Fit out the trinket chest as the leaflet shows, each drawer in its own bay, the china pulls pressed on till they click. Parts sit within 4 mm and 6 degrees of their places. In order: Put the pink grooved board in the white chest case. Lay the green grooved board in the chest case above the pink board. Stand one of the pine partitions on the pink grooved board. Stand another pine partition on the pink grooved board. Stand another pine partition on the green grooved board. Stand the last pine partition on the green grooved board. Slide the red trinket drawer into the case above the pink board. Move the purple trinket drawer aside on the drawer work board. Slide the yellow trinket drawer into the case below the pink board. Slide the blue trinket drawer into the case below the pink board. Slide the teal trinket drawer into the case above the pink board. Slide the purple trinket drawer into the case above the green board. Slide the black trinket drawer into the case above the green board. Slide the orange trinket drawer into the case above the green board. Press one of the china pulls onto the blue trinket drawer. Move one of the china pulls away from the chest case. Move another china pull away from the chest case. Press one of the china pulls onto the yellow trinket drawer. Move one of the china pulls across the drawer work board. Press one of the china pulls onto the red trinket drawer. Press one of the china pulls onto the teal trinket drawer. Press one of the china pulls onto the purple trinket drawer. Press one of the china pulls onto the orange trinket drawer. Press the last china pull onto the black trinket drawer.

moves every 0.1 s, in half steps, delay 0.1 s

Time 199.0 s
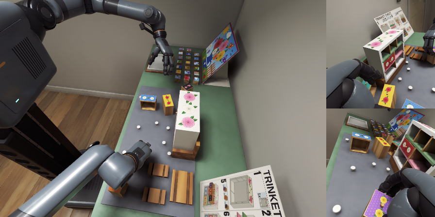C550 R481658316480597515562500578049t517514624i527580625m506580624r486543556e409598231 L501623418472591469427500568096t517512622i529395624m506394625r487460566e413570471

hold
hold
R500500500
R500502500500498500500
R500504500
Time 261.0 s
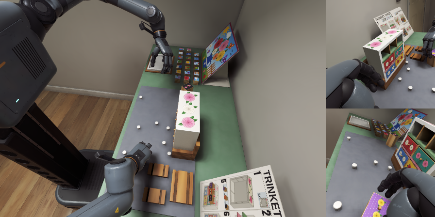C550 R481661316480597516561500579074t517501624i528592624m506592625r487540567e431568231 L501623417472591470427500568059t517491624i527416625m506416624r487460566e416555471

hold
hold
hold
Rt500505500i499493500m500495500
Rt500511500i499488500m500489500
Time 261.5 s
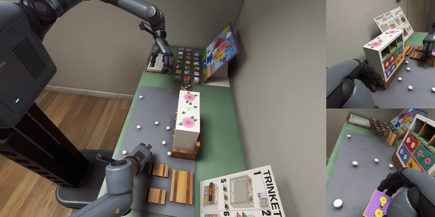C550 R481662316480597516561500579072t517502624i528590625m506591625r487540567e431569231 L501623417472591470427500568059t517491624i527416625m506416624r487460566e416555471

Rt500512500i499487500m500488500
Rt500511500i499495500m500489500
Rt500503500i500495500m500495500
Ri500498500m500499499r500500499
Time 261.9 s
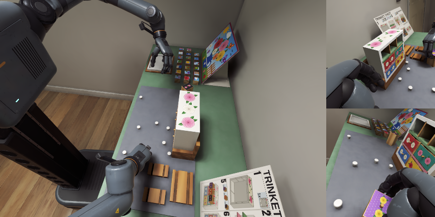C550 R481662316480597516561500579052t516512624i527580625m506580625r487540567e431569231 L501623417472591470427500568059t517491624i527416625m506416624r487460566e416555471

Rt501509499i500494499m500496498r500500498
Rt502519498i499492499m500492498r500500497
Rt502521497i499490499m500491498r500500497
Rt502522497i499488499m500489498r500500497
